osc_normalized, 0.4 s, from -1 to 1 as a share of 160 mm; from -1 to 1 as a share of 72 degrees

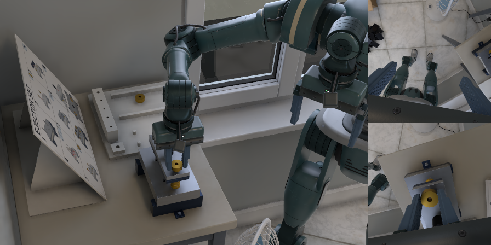R 416 -347 148, 0 0 -100, 73 -68 0, 28. L 385 -34 389, 0 0 -100, 0 -100 0, 110. Base. Camera 1318 185 1171, -66 -38 -65, -53 85 4

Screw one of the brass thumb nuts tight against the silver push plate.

[-0.001, -0.001, -0.003, -0.002, -0.007, -0.003, 0.21, 0.000, 0.000, 0.000, 0.000, 0.000, 0.000, -1.00, 0.000, 0.000, 0.000]
